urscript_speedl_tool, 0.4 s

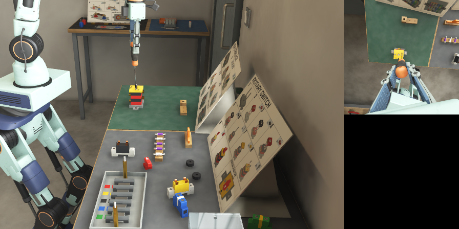R -146 409 1427, -3 100 1, 34 2 -94, 31. Base. Camera 681, 1 45 89, 100 -2 0

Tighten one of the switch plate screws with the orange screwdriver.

speedl(in_tool([0.001, 0.002, 0.001, -0.06, -0.04, -2.14]), a=5)
rq_move(214)
set_base([0.000, 0.000, 0.000])
